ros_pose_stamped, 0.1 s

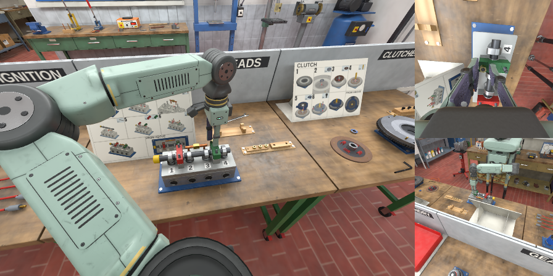R 626 -107 156, 1 0 -100, -100 -7 -1, 22. Base. Head -10 44. Camera 237 -14 545, 71 -12 -69, -17 -98 0
pose: {position: {x: 0.6262, y: -0.1072, z: 0.1561}, orientation: {x: -0.731, y: 0.682, z: -0.001, w: 0.004}}
gripper: {position: 0.0215}
base: {forward: 0.0000, left: 0.0000, turn_left: 0.000}
head: {pan: -0.174, tilt: 0.768}

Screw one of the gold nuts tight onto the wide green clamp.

pose: {position: {x: 0.6262, y: -0.1072, z: 0.1561}, orientation: {x: -0.724, y: 0.690, z: -0.001, w: 0.004}}
base: {forward: 0.0001, left: 0.0000, turn_left: 0.000}
head: {pan: -0.172, tilt: 0.767}
